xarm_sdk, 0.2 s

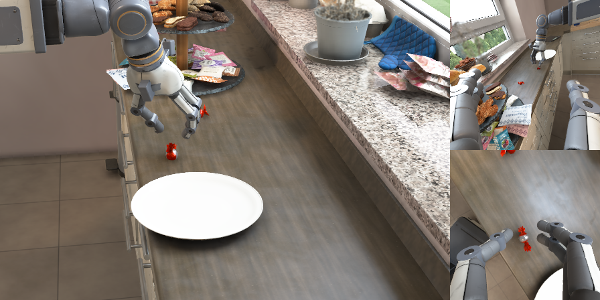R 542 -276 57, 37 16 -91, 64 -75 14, 37, tips 0 -27 145, 12 26 147, -12 26 147. L 524 149 253, 16 -97 -19, -93 -8 -36, 126, tips 0 75 145, 12 -74 147, -12 -74 147. Camera -9 -1323 595, 48 76 -44, 85 -52 2
right.set_servo_cartesian([542.3, -276.1, 57.3, 171.6, -22.4, 43.8])
right.set_gripper_position(248)
right.move_thumb(0.0, -27.5, 145.2)
right.move_index(11.5, 26.4, 146.6)
right.move_middle(-11.5, 26.3, 146.7)
left.set_servo_cartesian([524.4, 149.4, 252.6, -117.5, -65.8, -145.3])
left.set_gripper_position(850)
left.move_thumb(0.0, 75.2, 145.4)
left.move_index(11.5, -74.1, 146.5)
left.move_middle(-11.5, -74.1, 146.5)

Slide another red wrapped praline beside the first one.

right.set_servo_cartesian([566.8, -250.9, 81.3, 171.4, -23.0, 36.4])
right.set_gripper_position(247)
right.move_thumb(0.0, -27.6, 145.2)
right.move_index(11.5, 26.1, 146.6)
right.move_middle(-11.5, 26.9, 146.6)
left.set_servo_cartesian([524.5, 149.3, 252.7, -117.4, -65.8, -145.3])
